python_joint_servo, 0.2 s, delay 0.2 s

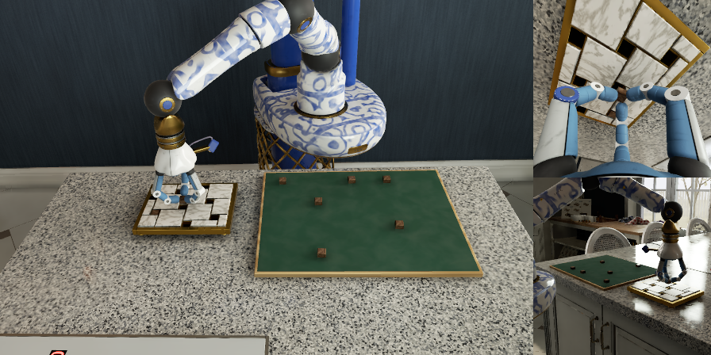R joints 33 52 -46 81 40 63 -63, 335 -471 49, 2 0 -100, 93 -38 1, 15, tips 0 -16 132, 14 8 132, -14 7 133. Torso joints 522. Base. Camera 1227 -547 694, -79 25 -56, 33 94 -5
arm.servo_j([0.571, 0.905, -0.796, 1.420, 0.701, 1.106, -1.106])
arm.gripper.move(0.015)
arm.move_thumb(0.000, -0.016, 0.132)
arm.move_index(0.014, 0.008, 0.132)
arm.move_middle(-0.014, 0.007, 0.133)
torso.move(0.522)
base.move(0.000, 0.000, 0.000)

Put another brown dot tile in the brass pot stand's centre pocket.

arm.servo_j([0.588, 0.922, -0.786, 1.422, 0.708, 1.085, -1.120])
arm.gripper.move(0.000)
arm.move_thumb(0.000, -0.012, 0.129)
arm.move_index(0.007, 0.005, 0.128)
arm.move_middle(-0.007, 0.003, 0.128)
